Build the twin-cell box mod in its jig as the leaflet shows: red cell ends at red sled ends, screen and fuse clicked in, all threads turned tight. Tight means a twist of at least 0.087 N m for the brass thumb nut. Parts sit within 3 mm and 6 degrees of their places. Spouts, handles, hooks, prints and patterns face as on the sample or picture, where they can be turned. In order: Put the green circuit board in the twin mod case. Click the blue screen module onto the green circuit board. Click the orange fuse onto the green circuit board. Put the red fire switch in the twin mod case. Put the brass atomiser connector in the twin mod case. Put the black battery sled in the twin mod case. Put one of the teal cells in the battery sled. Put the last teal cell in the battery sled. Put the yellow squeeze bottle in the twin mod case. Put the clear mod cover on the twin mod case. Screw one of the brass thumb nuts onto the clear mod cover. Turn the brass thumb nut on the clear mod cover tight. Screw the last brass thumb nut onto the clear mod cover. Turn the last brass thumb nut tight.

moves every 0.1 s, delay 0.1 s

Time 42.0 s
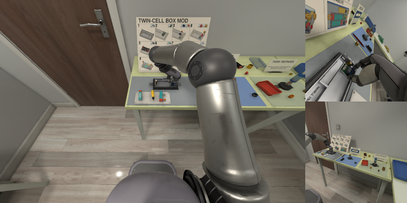C555 R528606357502600495600498491006t512526604i515551606m505538552r492536547e530536295

R499497499t503515495i502484494
Ri503485495
Rt502514496i502486495
hold
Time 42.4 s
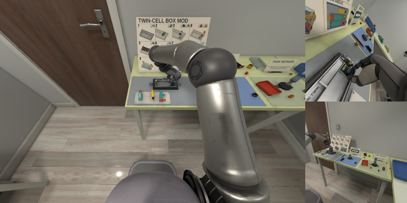C555 R528606357502600495600498491006t513526604i514552606m505538552r492536547e530536295

Rt501513496i501487495
Ri502487496
Ri502488496
hold
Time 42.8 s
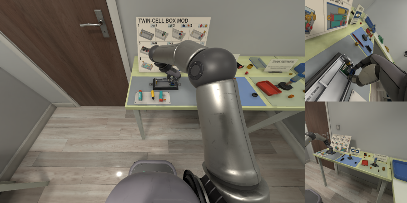C555 R528606357502600495600498491007t513525604i513552606m505538552r492536547e530536295

R500501499
R500502499t501512497
R500503499
R500503500
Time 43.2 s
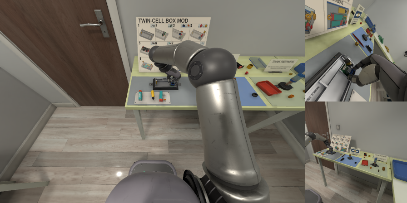C555 R528606357502600495600498491007t513525604i513552606m505538552r492536547e530536295

hold
hold
R499501499
hold
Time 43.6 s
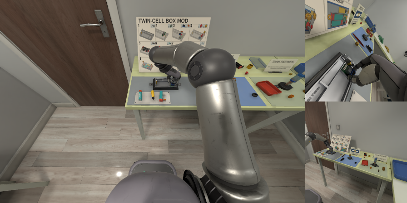C555 R528607358502600495600498491007t512525605i513551605m505538552r492536547e530536296

hold
Rt501507498i501494498
Rt500499500i500499500
Rt500498500i500501500
Rt500497500i500503500
Rt500497500i500503500
hold
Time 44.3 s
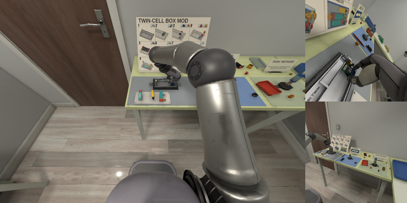C555 R528607357502600495600498491010t512523605i513553605m505538552r492536547e530536295

Rt500499500i499503500
Ri499503500
R500497499i499504500
R500493499
